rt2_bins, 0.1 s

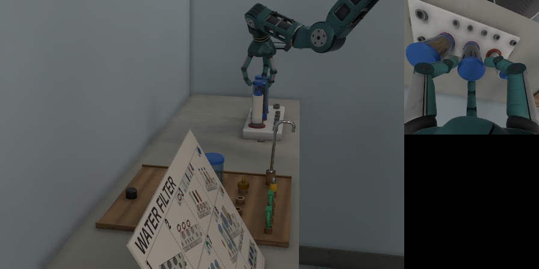R 520 -226 167, 0 0 -100, -1 100 0, 57, tips 0 -37 152, 32 18 152, -32 19 152. Base. Camera -17 1489 554, 38 -87 -31, -91 -41 1

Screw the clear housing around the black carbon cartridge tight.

0 129 128 128 128 128 169 156 128 128 128 128 128 128 128 128 128 128 128 128
